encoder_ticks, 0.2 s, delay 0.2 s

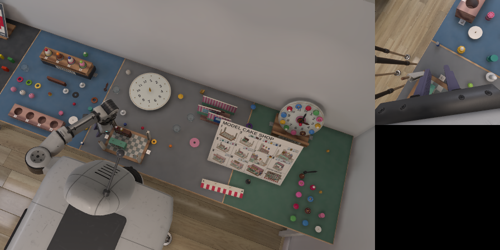R joints -100 103 99 129 -86 -101 20, 467 301 116, -32 34 -89, 74 68 -1, 31. Torso joints 645. Base. Camera 101 -257 1643, 34 9 -94, 34 -94 3
906,3224,3169,3516,1069,898,2279,31,645,0,0,2048

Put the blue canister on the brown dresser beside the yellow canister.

846,3197,3210,3431,1085,903,2259,31,645,0,0,2048
